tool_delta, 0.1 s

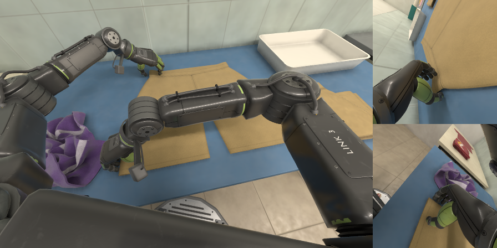R -175 435 152, 3 100 0, -99 3 -14, 50, tips 15 14 124, 21 79 125, 4 79 125, -12 80 122, -27 82 109. L -157 433 589, -1 94 35, -98 6 -16, 50, tips 15 -14 124, 21 -79 125, 4 -79 125, -12 -80 122, -27 -82 109. Base. Head 10 55. Camera 1237, 0 82 57, 100 0 0

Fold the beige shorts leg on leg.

R500500505500500500499t500500499i500500500m500500500r500500500l500500500 L500500505501500500501t500500499i500500500m500500500r500500500l500500500 B500500500
